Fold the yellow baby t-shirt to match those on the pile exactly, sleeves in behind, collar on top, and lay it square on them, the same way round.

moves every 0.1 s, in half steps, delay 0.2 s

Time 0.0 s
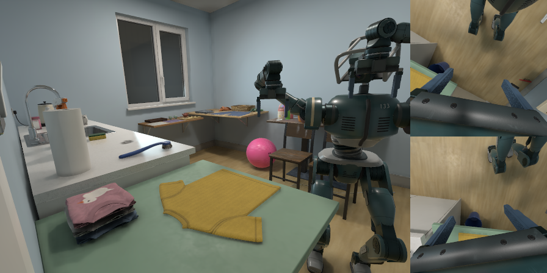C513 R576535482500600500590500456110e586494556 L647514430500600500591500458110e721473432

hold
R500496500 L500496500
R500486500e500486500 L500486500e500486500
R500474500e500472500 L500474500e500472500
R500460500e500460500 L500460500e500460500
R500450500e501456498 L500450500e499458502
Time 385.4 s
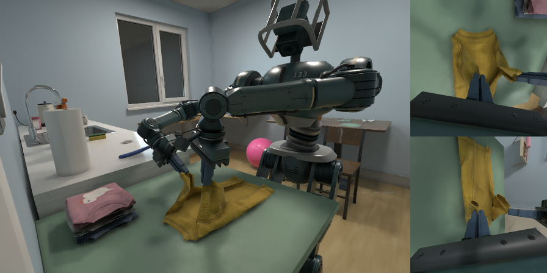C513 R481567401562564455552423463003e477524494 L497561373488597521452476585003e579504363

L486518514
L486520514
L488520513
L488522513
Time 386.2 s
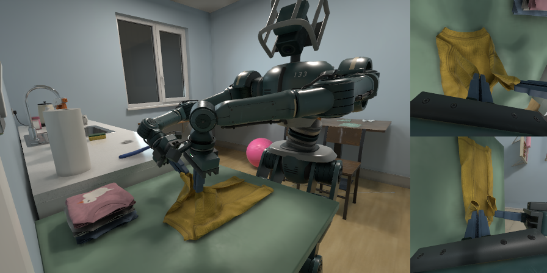C513 R481567401562564455552423463003e477524494 L491570378488597521452476584003e573508369

L492526509
L493526507
L495524509
L494522506
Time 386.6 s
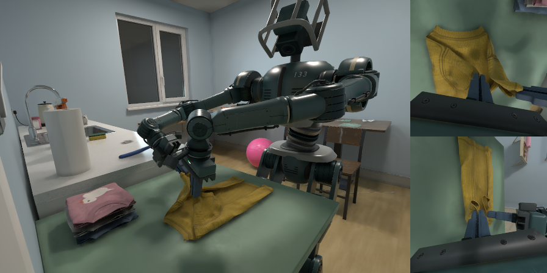C513 R481567401562564455552423463003e477524494 L489575380488597521452476584003e570511372

L496520504
L497516503
L497510503
L499506501
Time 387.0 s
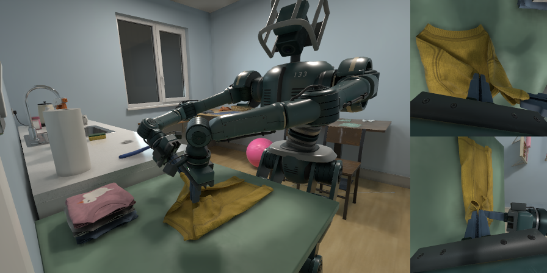C513 R481567401562564455552423463003e477524494 L488579382488597521452476584003e569513374

hold
hold
hold
L500504500497498500500
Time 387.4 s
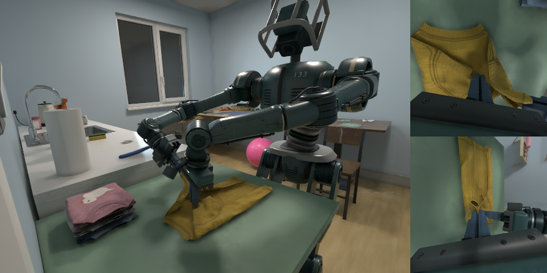C513 R481567401562564455552423463003e477524494 L488581382488597521452476584003e569514375

L499506499496498499500
L497508497494500497500
L496508499493500496500
L497510500493500496500
L497508500496500496509
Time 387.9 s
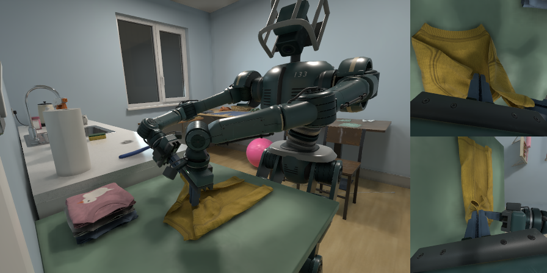C513 R481567401562564455552423463003e477524494 L488582382489598519451478584003e568514376

L499504501
L496500507499500499514
L495498509
L493496507500500500510
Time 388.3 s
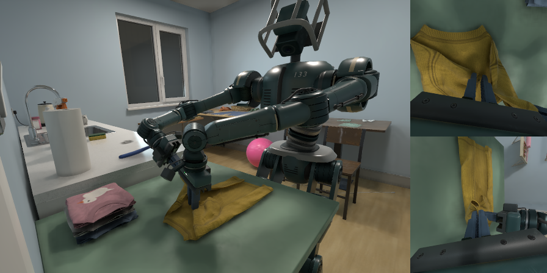C513 R481567401562564455552423463003e477524494 L487583382491598515451483585012e566514379

L494498506
L497498506500500500504
L499496504
L499492501
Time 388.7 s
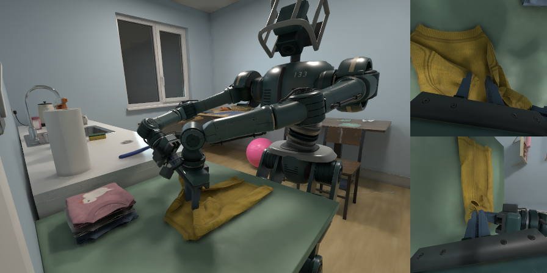C513 R481567401562564455552423463003e477524494 L486583383492599515450483585030e564514381

L500484500
L501476501
L503468500
L503464500
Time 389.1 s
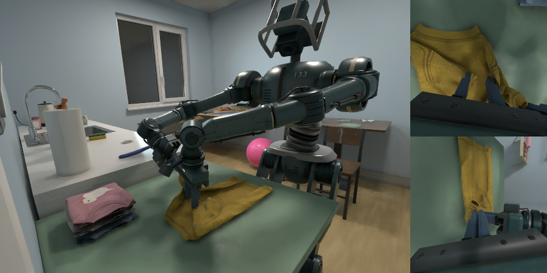C513 R481567401562564455552423463003e477524494 L486581384492599515451483585034e564513381

L506466497500498500500
L510470498
L520472500497496500500
L533476501496494499500
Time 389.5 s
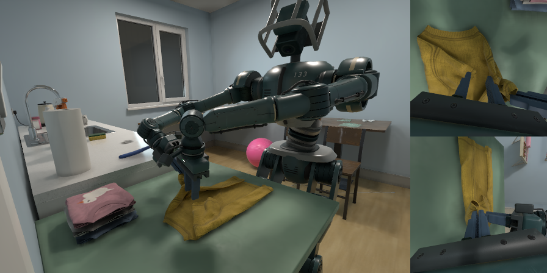C513 R481567401562564455552423463003e477524494 L487574384492599515450483585034e566510378

L545480505496492496500
L555484509496492496500
L560486510497494497500
Re500502500 L561488511497494497500e544476459
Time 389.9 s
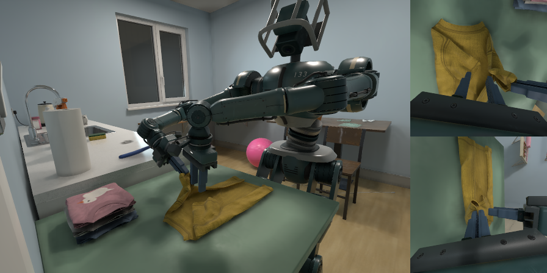C513 R481567401562564455552423463003e477524494 L493569384492599512446486583034e572505370

Re497492500 L560492513497494497500
L557496516496494496500
L553500514497492497500
L551502516498492496500
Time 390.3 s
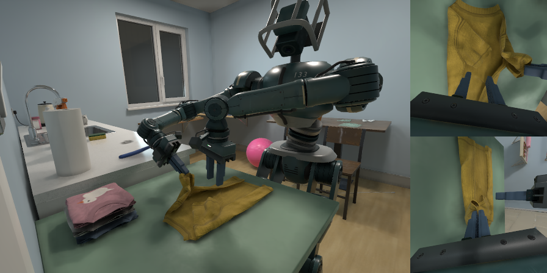C513 R481567401562564455552423463003e476524494 L505567386493599509442489581034e581501361

L550502514498492496500
L551504516497492497500
L551506519499492499500
L551506519499494499500
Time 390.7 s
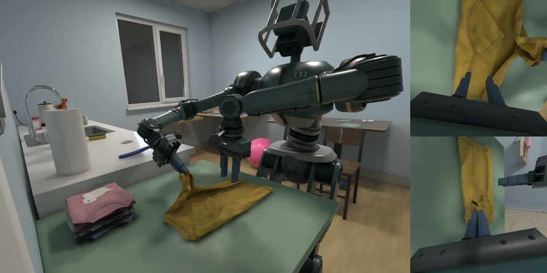C513 R481567401562564455552423463003e476523494 L516567390495600507438491578034e587499357

L549506519497494497500
L546506521497492497500
L546508524500492497500
L543510524500494497500
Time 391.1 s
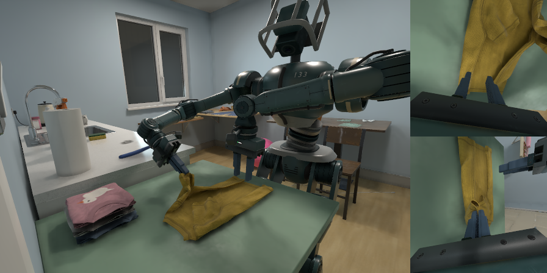C513 R481567401562564455552423463003e476523494 L527568393495600505434493574034e593498353

L539514526
L536516526
L532516525
L526516522e499500501
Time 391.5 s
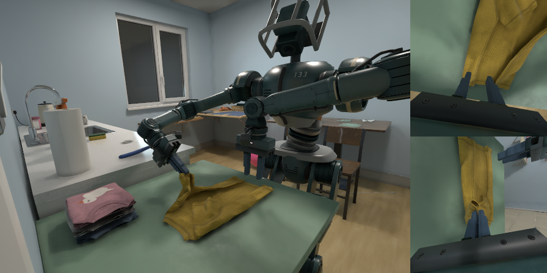C513 R481567401562564455552423463003e476523494 L536570399496600504430495572034e596498352

L520514519
L514510514
L510508510
L506506506
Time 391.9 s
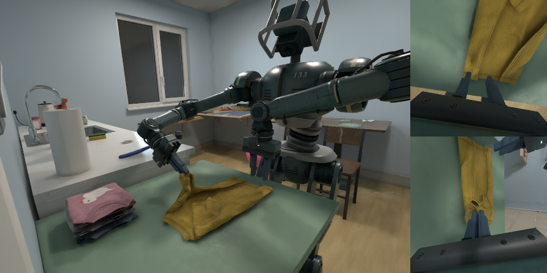C513 R481567401562564455552423463003e476523494 L541573403496600504430495572034e597498352

hold
hold
hold
L500502500
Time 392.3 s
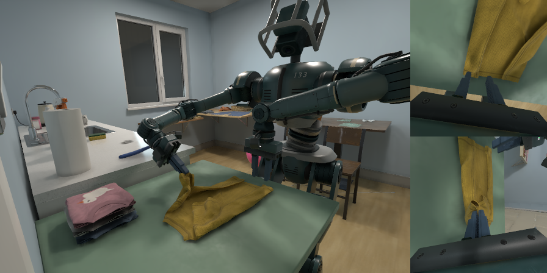C513 R481567401562564455552423463003e476523494 L543574405496600504430495572034e596499352

L500504500499500499500
L500506503
L500508503497500500500
L499512501497500500500
L499512501497500497500
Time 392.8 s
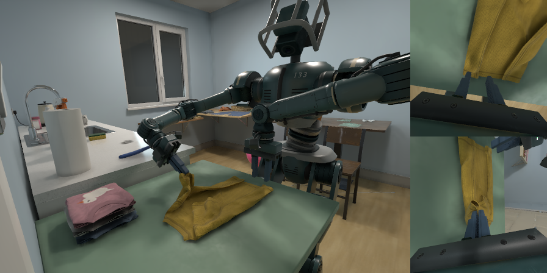C513 R481567401562564455552423463003e476523494 L543575405497600503430496572034e596499352

L499512501
L500510503497500497500
L500512503
L499512501499500499500
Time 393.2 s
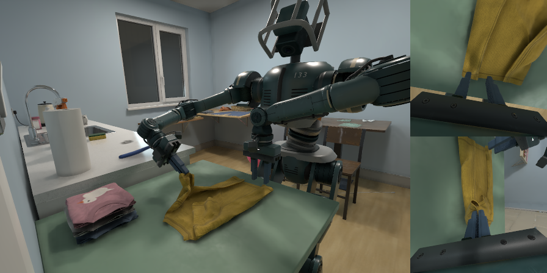C513 R481567401562564455552423463003e476523494 L543578406498600501430498572034e594500353

L500512500499500499500
L500512500
L500512500
L500512500
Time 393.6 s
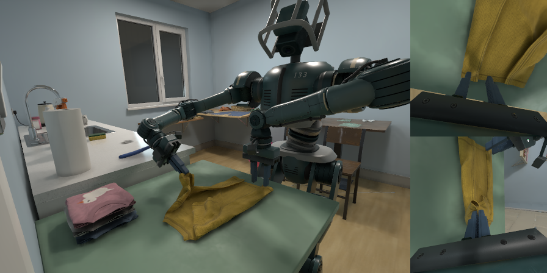C513 R481567401562564455552423463003e476523494 L543580406500600500430500572034e592501354

L500512500
L500512500
L499512499
L500510500
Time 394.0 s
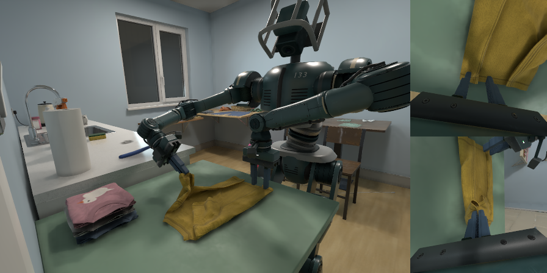C513 R481567401562564455552423463003e476523494 L543583406500600500430500572034e592503354

L500508500
hold
hold
L501500499500500500496
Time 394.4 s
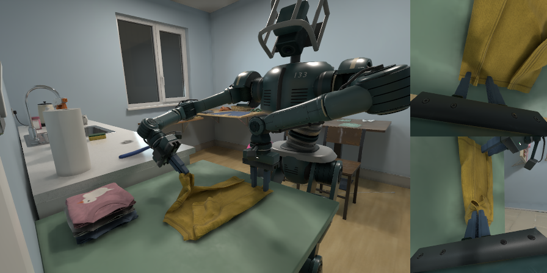C513 R481567401562564455552423463003e476523494 L543585406500600500430500572034e592504354

L503500497500500500492
L504500496
L503500497500500500496
L503500497
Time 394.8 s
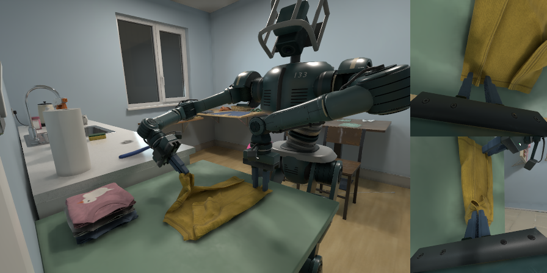C513 R481567401562564455552423463003e476523494 L543585405500600500430500572026e592504354

L503500497500500500496
L504500496
L503500497500500500496
L503500497
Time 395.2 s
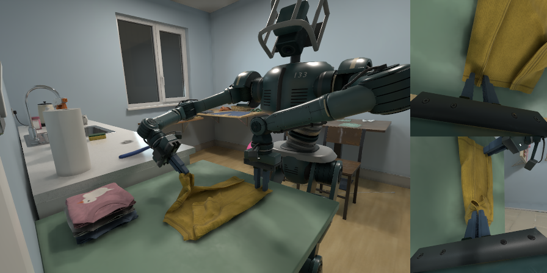C513 R481567401562564455552423463003e476523494 L544585405500600500430500572018e593504353

L503500497500500500496
L504500496
L504502496500500500495
L504502496500500500495
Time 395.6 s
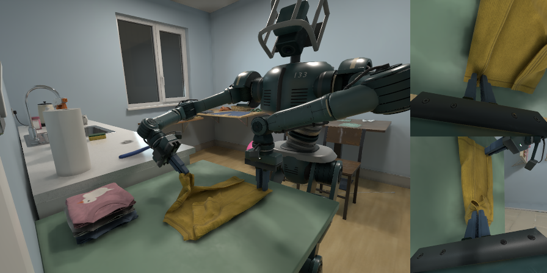C513 R481567401562564455552423463003e476523494 L544584404500600500430500572010e594504353

L503500497
L503500497
hold
hold
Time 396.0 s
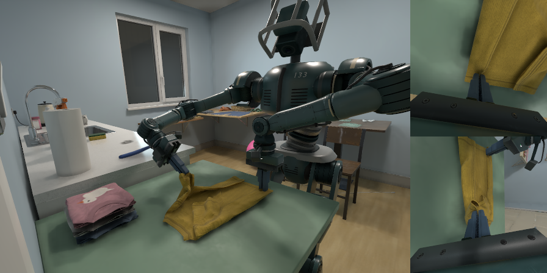C513 R481567401562564455552423463003e476523494 L545584403500600500430500572003e595504352

hold
L500500500
L501498499
L503494497501500501500
L503490497503500503500
L503486497503500503500
L504482496503500503500
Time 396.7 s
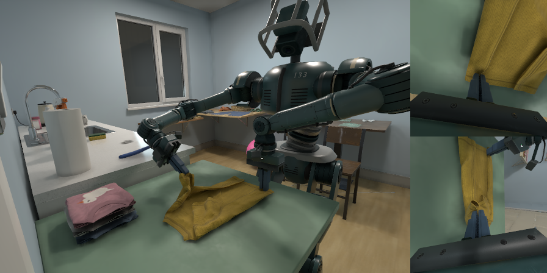C513 R481567401562564455552423463003e476523494 L546584403499600500430500572003e596504352

L503480497504500501500
L501478499
L499474501499500499500
L497474503496500496500
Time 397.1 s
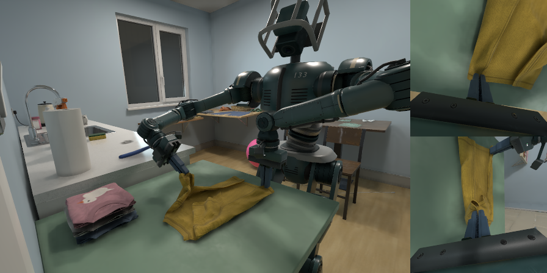C513 R481567401562564455552423463003e476523494 L546581402498600503431496572003e599502350

L497484503494500494500
L497494503493500493500
L496500504493500493500
L494502506494500494500
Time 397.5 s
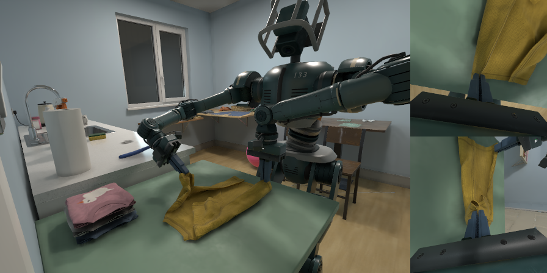C513 R481567401562564455552423463003e476523494 L546576403500600501430499572003e597499351

L494504506494500494500
L496504507494500494500
L495506509494500494500e474492516
L493506507494500494500e472494518
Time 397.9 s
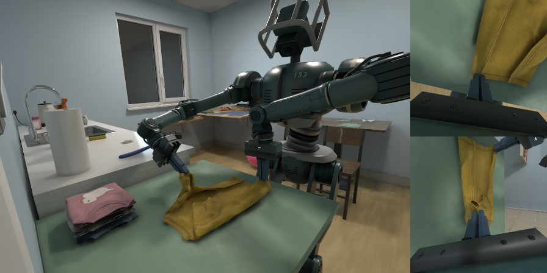C513 R481567401562564455552423463003e476523494 L545576403504600496431506572003e592499354

L493506507494500494500
L493508507494500494500
L493512507494500494500
L493514510494500494500
